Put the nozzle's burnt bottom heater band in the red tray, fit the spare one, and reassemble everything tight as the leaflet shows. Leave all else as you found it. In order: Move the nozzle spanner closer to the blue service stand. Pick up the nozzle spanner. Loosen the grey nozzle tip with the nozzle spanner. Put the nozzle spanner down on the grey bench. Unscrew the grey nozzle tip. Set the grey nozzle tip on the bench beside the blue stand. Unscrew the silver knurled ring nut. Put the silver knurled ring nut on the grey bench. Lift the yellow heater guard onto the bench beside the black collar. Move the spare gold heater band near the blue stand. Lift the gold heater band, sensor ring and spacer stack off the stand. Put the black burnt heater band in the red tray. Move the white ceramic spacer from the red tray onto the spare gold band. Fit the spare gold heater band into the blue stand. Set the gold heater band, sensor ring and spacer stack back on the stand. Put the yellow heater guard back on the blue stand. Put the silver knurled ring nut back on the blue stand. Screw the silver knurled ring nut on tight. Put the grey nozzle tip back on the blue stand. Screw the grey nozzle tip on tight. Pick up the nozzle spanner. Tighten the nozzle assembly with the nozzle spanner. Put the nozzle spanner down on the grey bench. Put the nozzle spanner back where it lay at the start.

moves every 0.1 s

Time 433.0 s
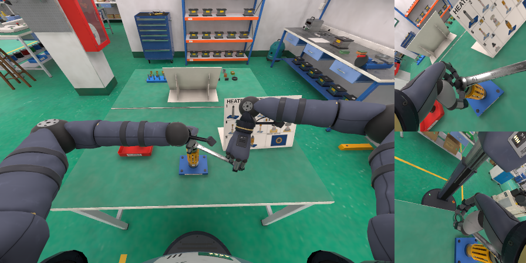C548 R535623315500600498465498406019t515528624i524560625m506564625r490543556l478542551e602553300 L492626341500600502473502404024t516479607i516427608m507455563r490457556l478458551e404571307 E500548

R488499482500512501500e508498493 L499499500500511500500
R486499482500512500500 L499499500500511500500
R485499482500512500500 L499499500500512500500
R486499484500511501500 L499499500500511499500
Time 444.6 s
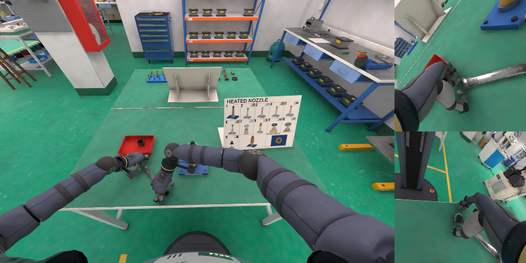C548 R461668304499600498448498414052t515513624i523580625m507581625r490540566l479539560e541600303 L423672338501600502457502410038t516490612i515417615m507456574r490459566l479461559e374602249 E500548

hold
Lt500500501
hold
hold
R500487501 L500492498
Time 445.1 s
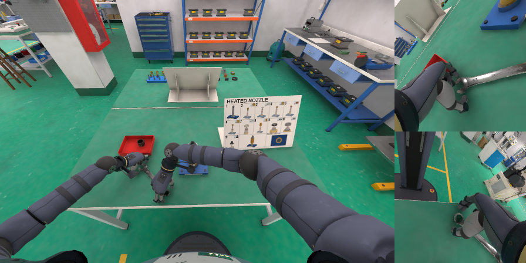C548 R461668304499600498448498415052t515513624i523580625m507581625r490540566l479539560e541599303 L423672338500600502457502410038t516489613i515417615m507456574r490459566l479461559e376605247 E500548

R502473501500501500500 L501480495500501500500
R509468504500505500500 L505474485501503499500
R517470505500510500500 L509478471501506499500
R524474507500515500500 L512485458502508499500e484478475
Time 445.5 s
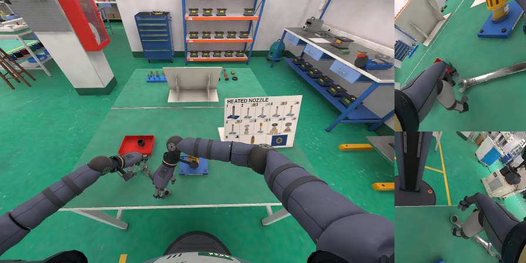C548 R465656305499600498442498419052t515513624i523580625m507581625r490540566l479539560e550595306 L425663331501600502453503412038t516489613i515417615m507456574r490459566l479461559e371599243 E500548

R528478508500518500500 L514492451502509499500t500497496i501504494
R530481509500519500500 L517496448501509498500t501488493i502511493
R529481510499519500500e544488499 L519497450501510498500t501488494i501511494
R529481510499518500500e542487497 L522498457501509499500i500505499
